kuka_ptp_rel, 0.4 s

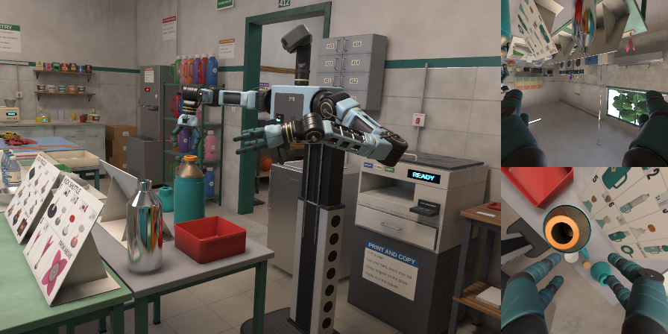R joints 91 59 -87 111 -94 90 -95, 471 -236 351, 11 -1 -99, 83 -55 9, 65, tips 19 -41 131, 19 40 131, -19 41 131, -19 -40 131. L joints -17 62 23 117 109 -38 -132, 522 301 439, 75 -61 -25, 63 77 -1, 112, tips 18 86 119, 19 -87 118, -19 -87 119, -19 86 119. Torso joints 861. Base. Camera 1119 1309 590, -53 -83 -19, -85 53 5

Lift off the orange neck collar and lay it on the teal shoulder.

R: PTP_REL {A1 -0.13, A2 -8.07, A3 0.57, A4 -5.18, A5 3.05, A6 3.03, A7 -1.15}
R: GRIP(65.3)
L: PTP_REL {A1 -0.32, A2 -0.08, A3 0.35, A4 0.30, A5 -0.15, A6 0.00, A7 0.17}
